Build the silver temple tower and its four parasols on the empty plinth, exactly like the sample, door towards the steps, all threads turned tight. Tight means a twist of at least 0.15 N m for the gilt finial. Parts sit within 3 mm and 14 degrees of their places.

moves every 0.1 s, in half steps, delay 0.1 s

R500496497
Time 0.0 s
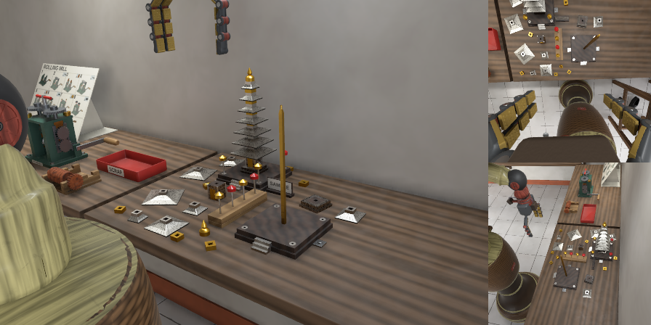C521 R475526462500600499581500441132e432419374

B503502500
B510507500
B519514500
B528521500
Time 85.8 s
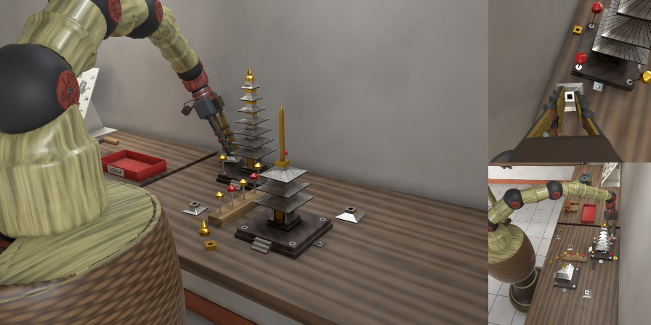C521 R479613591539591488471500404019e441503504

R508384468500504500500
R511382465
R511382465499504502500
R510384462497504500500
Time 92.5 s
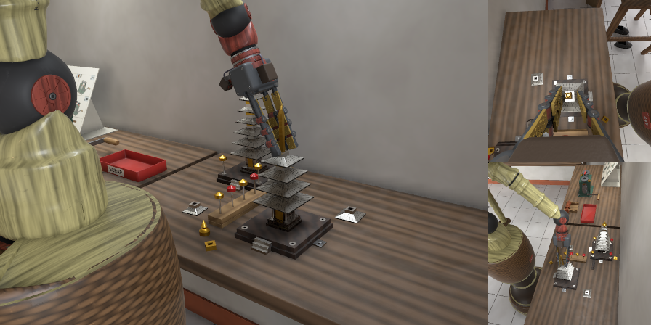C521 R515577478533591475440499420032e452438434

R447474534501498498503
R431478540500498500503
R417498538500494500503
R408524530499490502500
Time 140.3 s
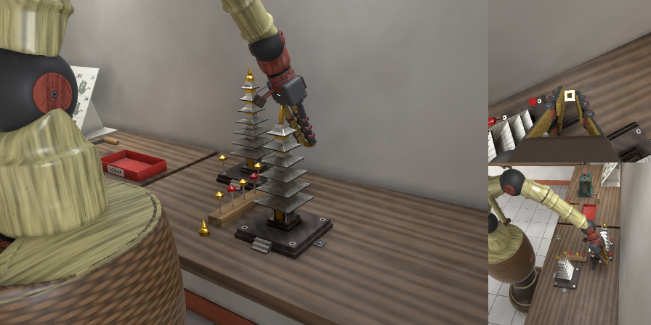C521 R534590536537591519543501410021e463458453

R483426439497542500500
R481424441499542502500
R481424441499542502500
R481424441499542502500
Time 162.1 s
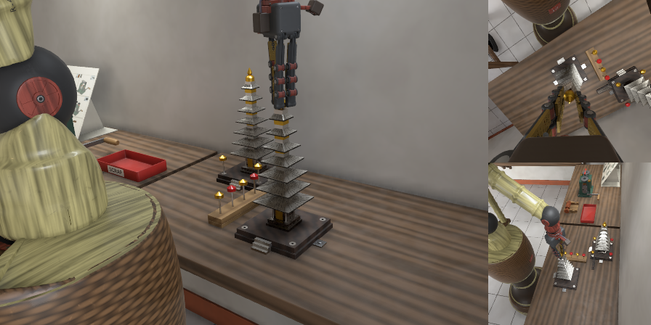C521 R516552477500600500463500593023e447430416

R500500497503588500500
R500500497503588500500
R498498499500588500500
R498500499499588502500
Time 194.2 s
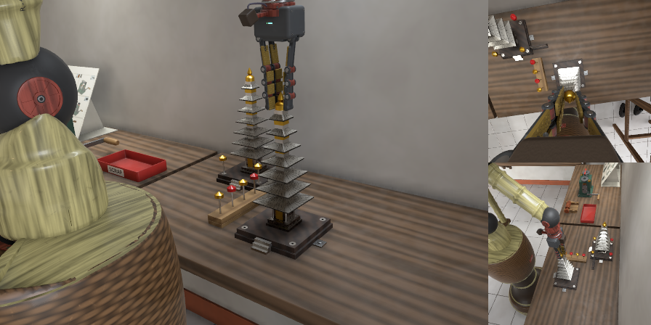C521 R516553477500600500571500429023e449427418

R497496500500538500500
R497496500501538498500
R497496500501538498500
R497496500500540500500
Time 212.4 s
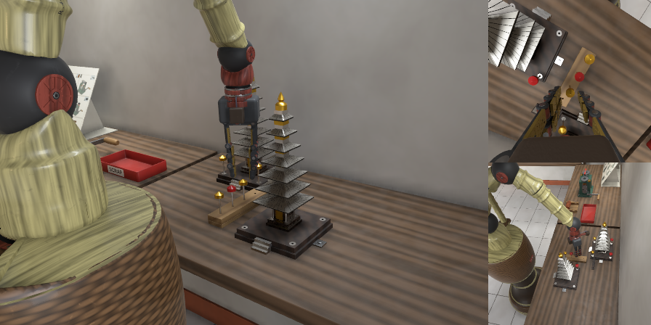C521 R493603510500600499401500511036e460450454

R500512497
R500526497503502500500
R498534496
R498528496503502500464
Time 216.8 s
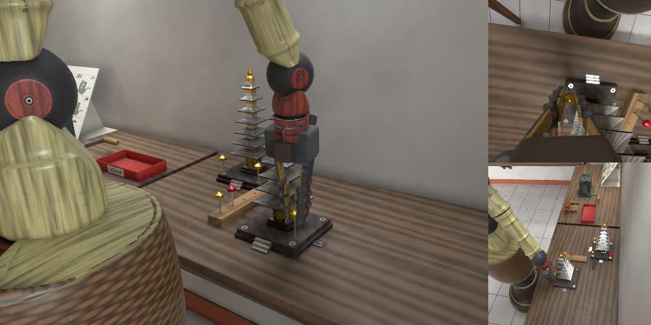C521 R520605454501600507411498546020e473445423

R496496499
hold
hold
hold
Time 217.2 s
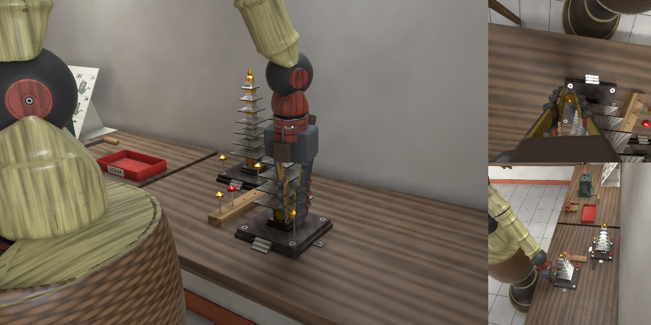C521 R520604454501600507411498546020e473444423

R497498500
R496500502498500499500
R494500501496500499500
R493500499496500499500
R494500501
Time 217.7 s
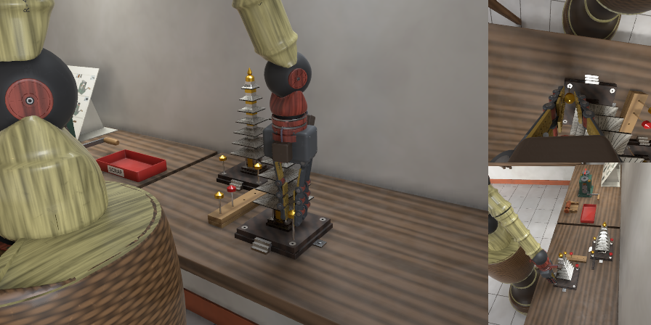C521 R519605455502600505411499546020e473445425

R496500499
R498500499
R498502499
R498504499
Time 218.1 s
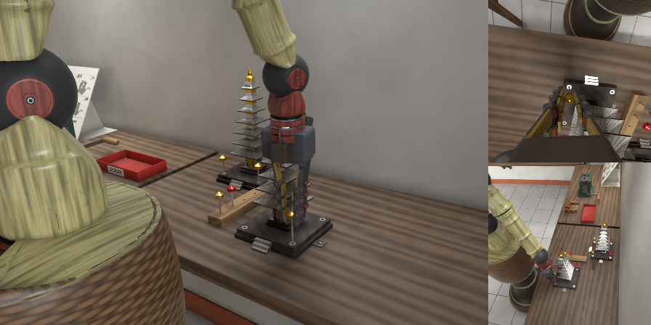C521 R519606455502600505411499546020e473445425

R498504499
R498504499
R498504499
R499506502
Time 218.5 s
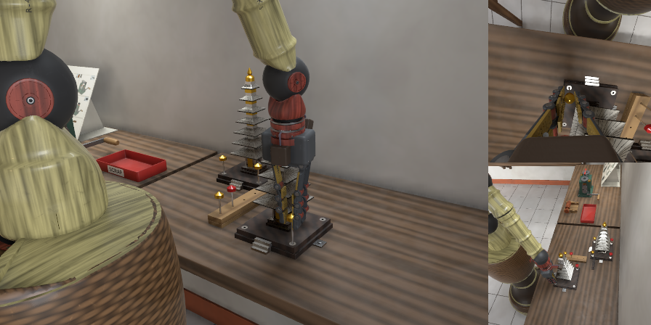C521 R518607455502600505411499546020e474446426

R499508502
R499508502
R499506502
R499504502
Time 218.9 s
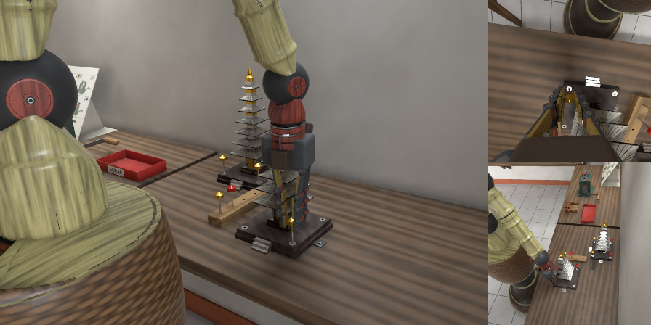C521 R519609455502600505411500546020e475447426

R497500500
hold
hold
R497498500500500500512
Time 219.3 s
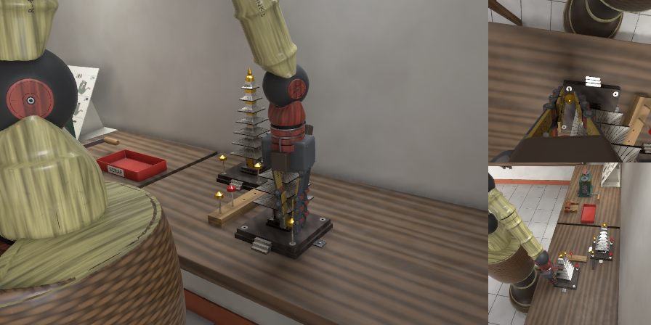C521 R519610455502600505411500546020e476448427

hold
hold
hold
hold
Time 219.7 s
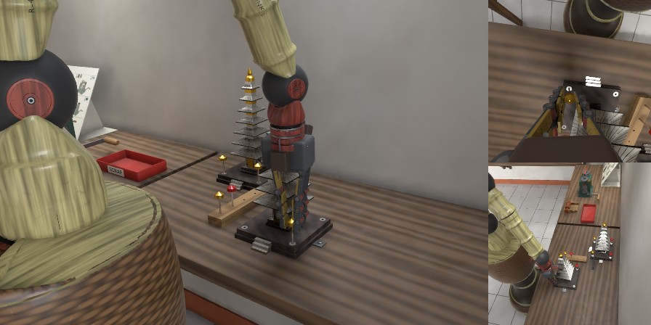C521 R519610455502600504411500546020e475448427

hold
hold
hold
hold
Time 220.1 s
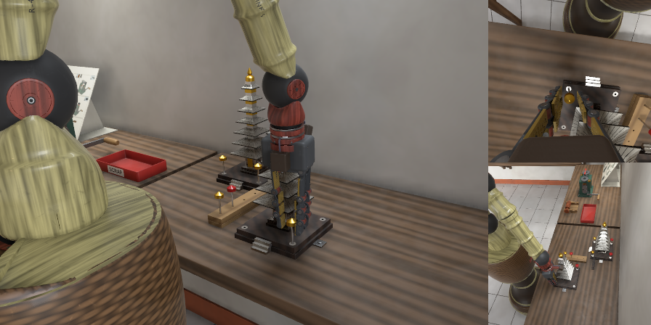C521 R518610455502600505411500546032e476448427

hold
R497476497
R498452496
R497432495
R490430490499496502504
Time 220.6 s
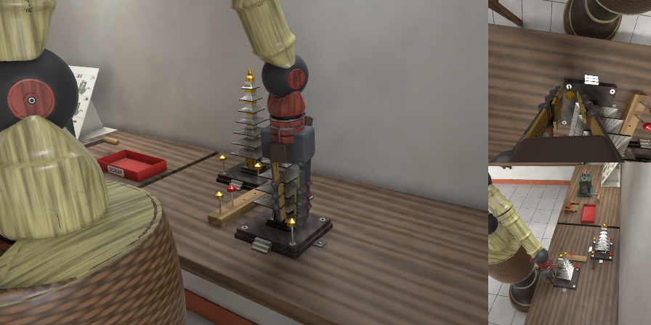C521 R519604455502600505411500546032e473445425

R475444477499482502500
R458466460499466502500
R437482441499448502500
R422486431499436502500
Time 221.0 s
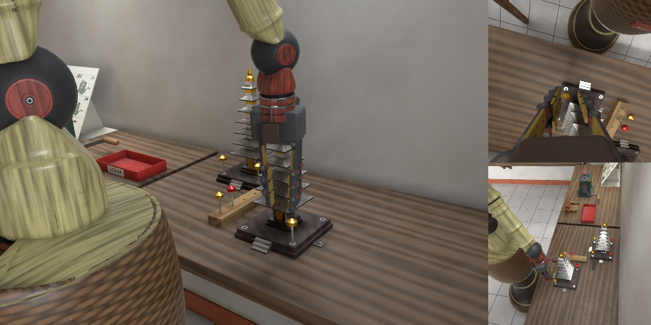C521 R512594449501600505405500530036e463437419

R415488436497430500500
R416488452497428500500
R421490477497428500500
R428492500497428500500
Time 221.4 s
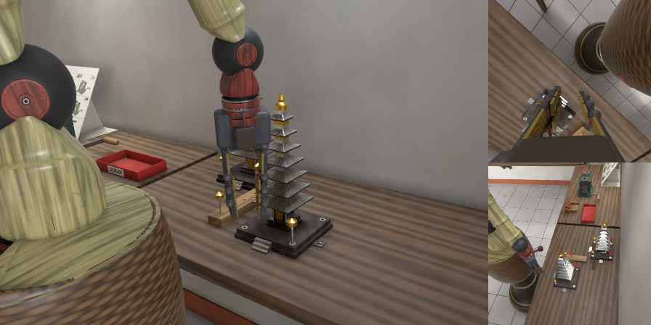C521 R495592437499600504402500480036e451433411

R433494525497428500500
R435496545499428502500
R436498562499428502500
R440498573499428502500
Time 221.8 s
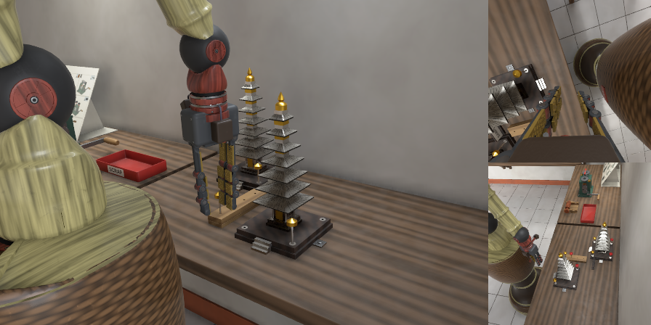C521 R481591443499600502425500434036e442431410

R445498579502428501500
R451498582502428501500
R464502579502428501500
R478504580502428501500
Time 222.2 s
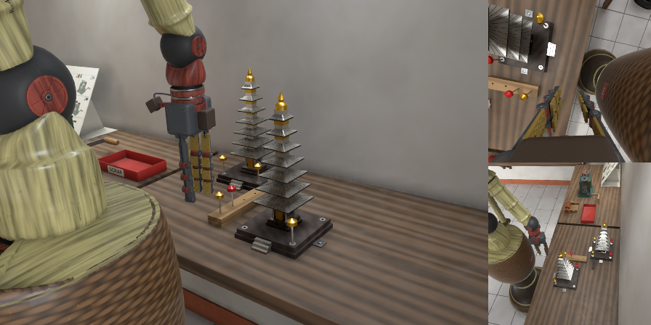C521 R471591460499600499468499405036e440432416

R494508580502428501500
R508510582502428501500
R527514581504428501500
R538516580504430501500
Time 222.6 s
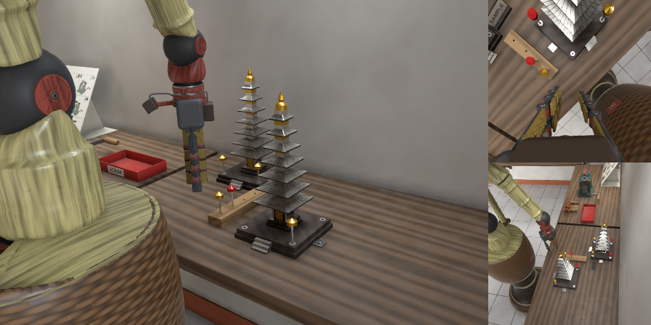C521 R470594477499600498519498402036e443435427

R541520573503436500500
R539526563503446500500
R525530539503464500500
R511530514501484498500
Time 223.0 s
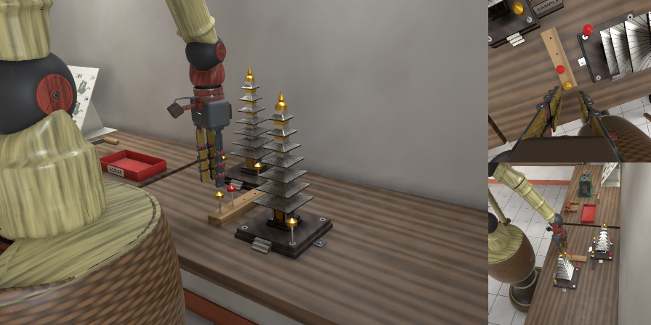C521 R479600492499600499560500420036e452443442

R502518501503496497500
hold
R500498497503500500500
hold
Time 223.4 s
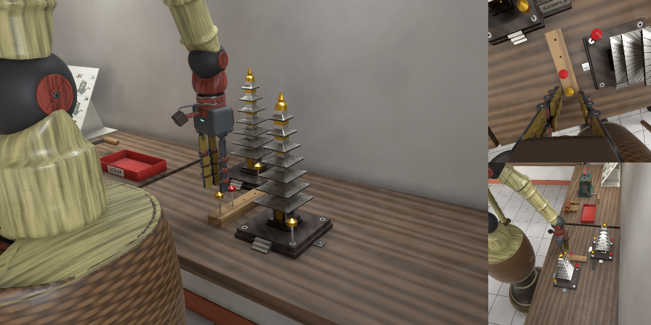C521 R479603492500600500562500421036e452444444

hold
hold
hold
R501496496
hold
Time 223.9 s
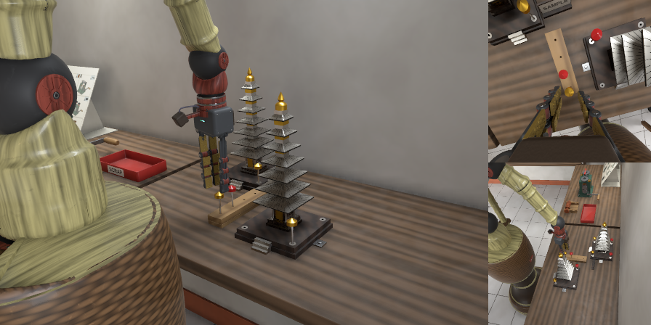C521 R479603492500600500562500421036e453444444

hold
hold
R503506500
R503516503
R502524501
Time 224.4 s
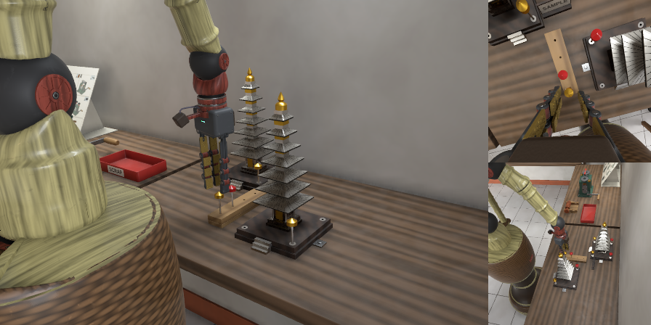C521 R479604492500600500562500421036e453445444

R500524500
R500520497
R501516496500500500464
R501510496
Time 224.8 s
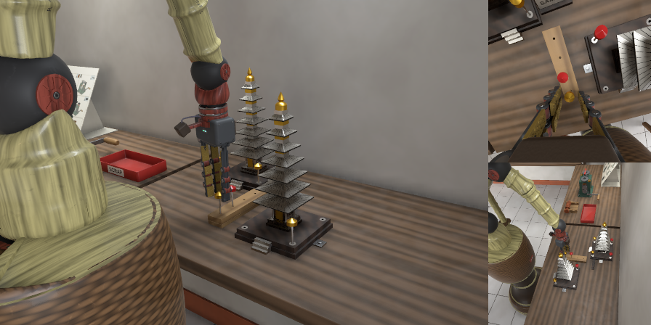C521 R479609493500600500562500421036e455448447

hold
hold
hold
hold
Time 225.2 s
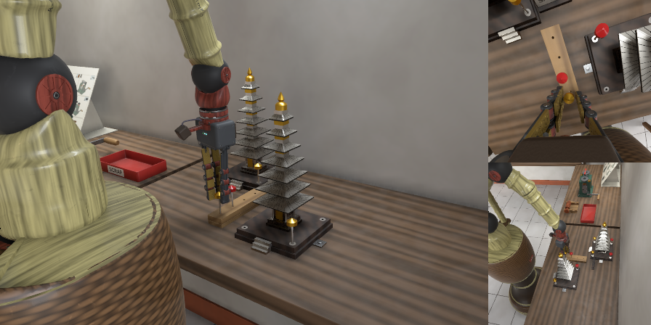C521 R479611493500600500562500421022e456449448

hold
hold
hold
R500484497
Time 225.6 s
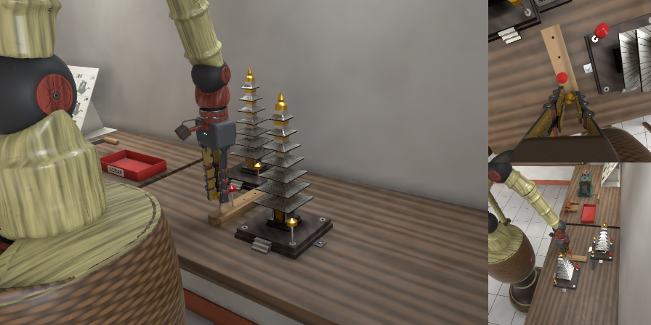C521 R479611493500600500562500421020e456449448

R500468497
R502452494
R509446486
R524454468503500500500
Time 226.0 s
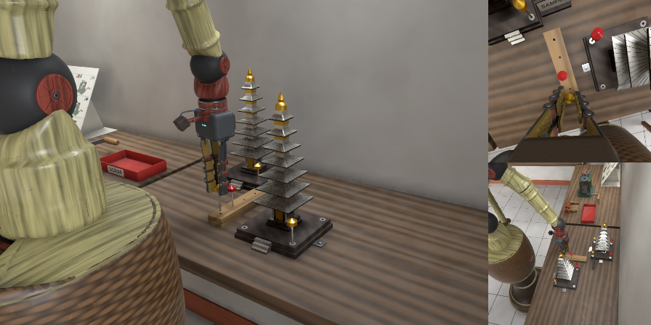C521 R480602492500600500562500421020e453444443

R537470445504500501500
R547482430504500501500
R551490425504500501500
R542506436504500498500
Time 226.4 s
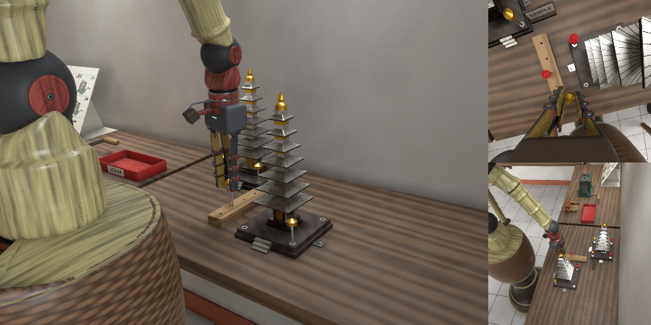C521 R488598481499600504562504421020e454441435

R531518453503500500500
R517524473
R506526489
R500518497
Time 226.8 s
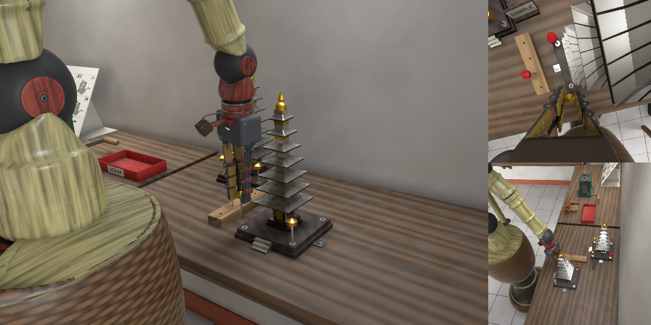C521 R493603473498600506562505422020e459442432

hold
R500494497501500498500e497504497
hold
hold
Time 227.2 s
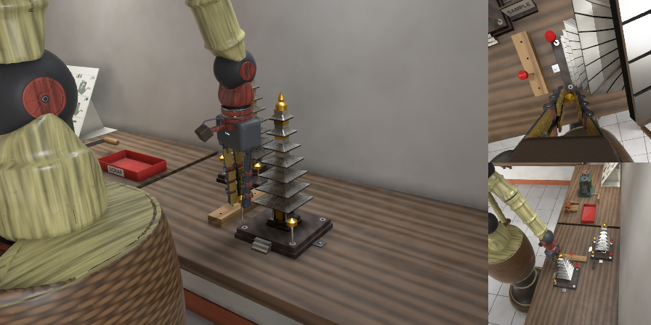C521 R493604473499600506562505422020e459443432

R500498500
R502500501498500496500
R503502503498500493500
R502502501499500494500
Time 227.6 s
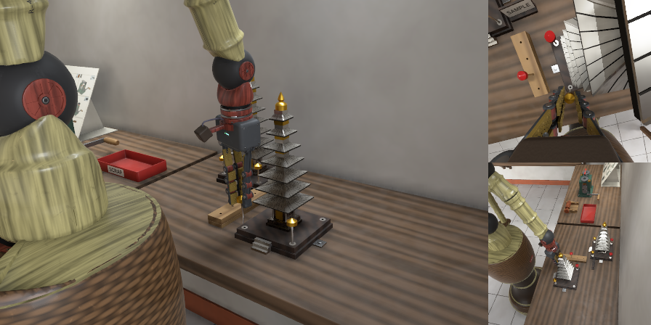C521 R494604473501600505562503422020e459443432

R500502500
R500502497
R500504497
R500504497
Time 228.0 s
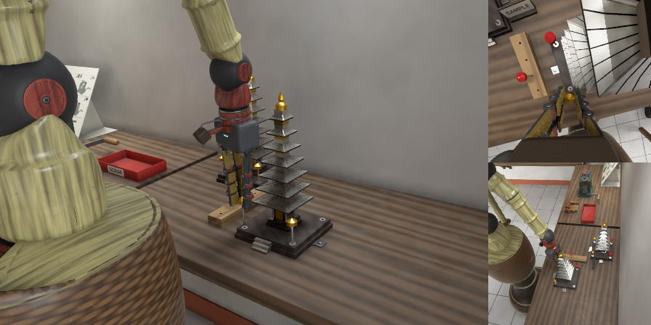C521 R494605473502600505562502422020e459444433

R500504500
R500506500
R500508497
R498508496
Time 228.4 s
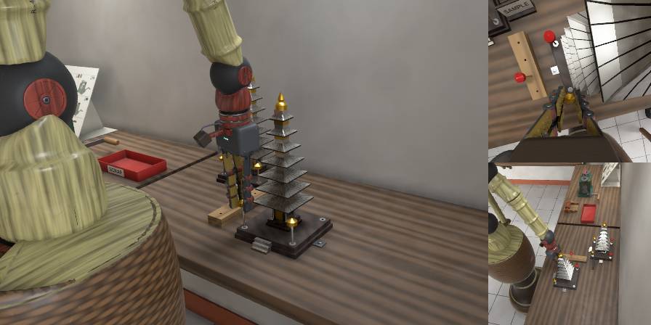C521 R494607474502600505562502421020e460445434

R495508496
R497508497
R497506497
hold
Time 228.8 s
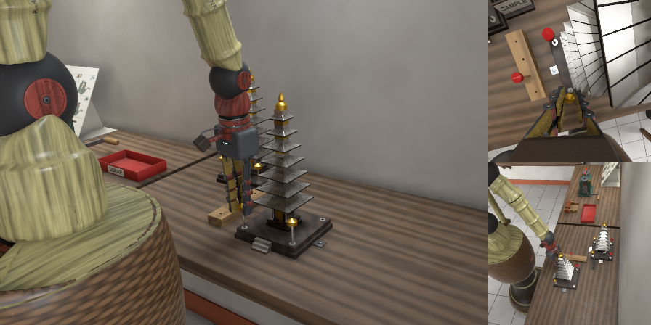C521 R493610474503600505562502421020e461446435

hold
hold
R497498497500500500512
hold
hold
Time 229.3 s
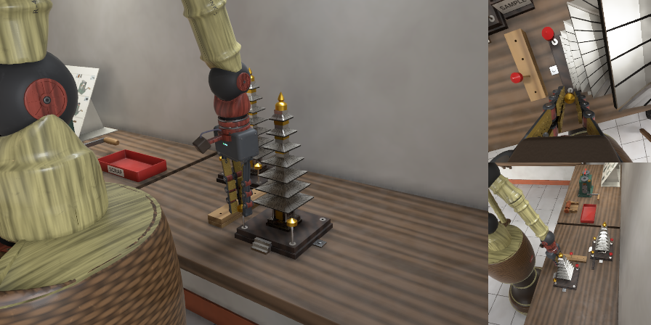C521 R493610473503600505562502422020e461446436

R500498497502500501500
hold
R501496498
hold
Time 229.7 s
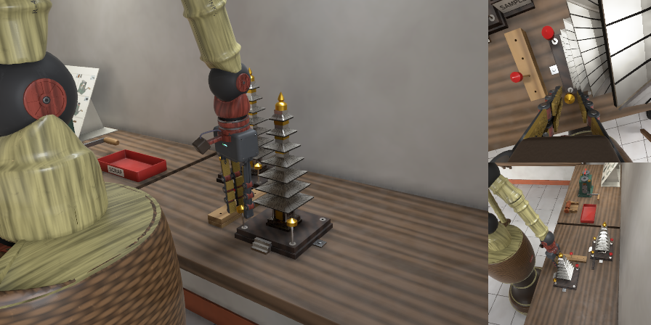C521 R493610473503600505562502422032e461446435

hold
hold
R500478497
R498460499500502500504
R495452512500512500500
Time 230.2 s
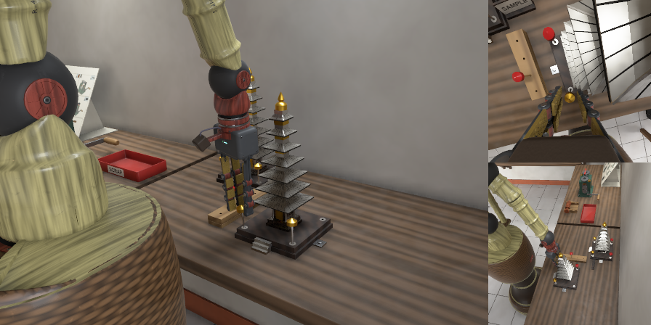C521 R493606474503600505562502421032e459444433

R488462527499526502500
R487474554497544503500
R483484571496558505500
R481486583496566505500
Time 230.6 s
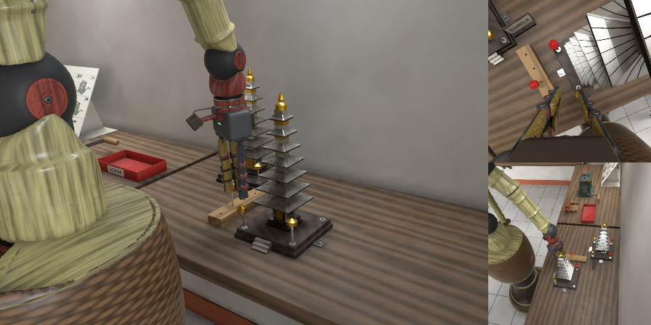C521 R491601481503600503542502409036e456442434

R480486582496566505500
R482492573499560504500
R483502559502550504500
R491516534502532504500
